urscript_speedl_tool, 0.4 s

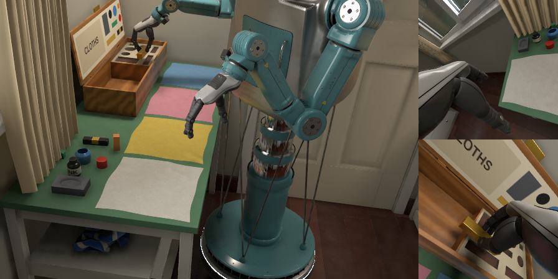R -221 629 1720, 0 100 0, -99 1 15, 16, tips 16 32 124, 22 63 125, 5 63 125. L 34 544 972, 0 100 0, 77 0 63, 96, tips 15 12 123, 21 -106 124, 4 -106 125. Base. Camera 1493, 4 52 86, 100 -7 0

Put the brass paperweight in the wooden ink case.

speedl(in_tool([-0.096, -0.009, 0.048, 0.00, -0.02, -0.08]), a=5) # right
rq_move(252) # right
set_thumb([0.000, 0.000, 0.000]) # right
set_index([0.000, 0.000, 0.000]) # right
set_middle([0.000, 0.000, 0.000]) # right
speedl(in_tool([0.000, 0.000, 0.000, 0.00, 0.00, 0.00]), a=5) # left
rq_move(0) # left
set_thumb([0.000, 0.000, 0.000]) # left
set_index([0.000, 0.000, 0.000]) # left
set_middle([0.000, 0.000, 0.000]) # left
set_base([0.000, 0.000, 0.000])
